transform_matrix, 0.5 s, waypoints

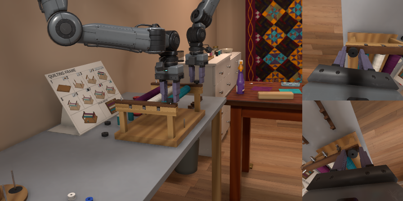R 138 -434 981, 0 0 -100, -96 -29 0, 39. L -38 -143 982, 0 0 -100, 92 38 0, 39. Base. Camera -883 490 1262, 81 -53 -26, -56 -83 -6
right matrix: 0.286 -0.958 0.001 0.138 -0.958 -0.286 0.000 -0.434 0.000 -0.002 -1.000 0.981; gripper: 0.039
left matrix: -0.384 0.923 -0.005 -0.038 0.923 0.384 0.000 -0.143 0.002 -0.004 -1.000 0.982; gripper: 0.039
base: 0.000 0.000 0.000

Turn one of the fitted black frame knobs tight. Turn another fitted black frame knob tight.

right matrix: 0.889 -0.459 0.002 0.137 -0.459 -0.889 -0.002 -0.433 0.002 0.001 -1.000 0.982
left matrix: -0.930 0.368 0.001 -0.037 0.368 0.930 -0.004 -0.142 -0.002 -0.004 -1.000 0.982
